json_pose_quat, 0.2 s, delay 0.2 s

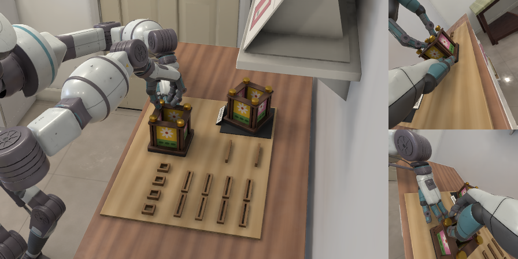R 598 283 140, 0 2 -100, 49 87 1, 28, tips 21 34 153, 34 82 155, 9 82 154. L 550 409 0, 18 4 -98, -63 77 -8, 35, tips 73 -128 92, 37 -177 119, 6 -190 125. Base. Camera 1351 -858 1114, -39 68 -62, 87 49 0
{"right": {"position": [0.598, 0.283, 0.140], "rotation": [0.004, -0.253, -0.968, -0.009], "gripper": 0.028, "thumb": [0.021, 0.034, 0.153], "index": [0.034, 0.082, 0.155], "middle": [0.009, 0.082, 0.154]}, "left": {"position": [0.550, 0.409, 0.000], "rotation": [0.093, -0.336, 0.937, -0.011], "gripper": 0.035, "thumb": [0.073, -0.128, 0.092], "index": [0.037, -0.177, 0.119], "middle": [0.006, -0.190, 0.125]}, "base": [0.000, 0.000, 0.000]}

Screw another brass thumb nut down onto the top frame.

{"right": {"position": [0.583, 0.284, 0.139], "rotation": [0.005, -0.253, -0.968, -0.007], "gripper": 0.029, "thumb": [0.021, 0.033, 0.153], "index": [0.034, 0.083, 0.155]}, "left": {"position": [0.550, 0.408, -0.007], "rotation": [0.081, -0.331, 0.940, 0.025], "gripper": 0.021, "index": [0.042, -0.176, 0.121], "middle": [0.007, -0.184, 0.132]}}
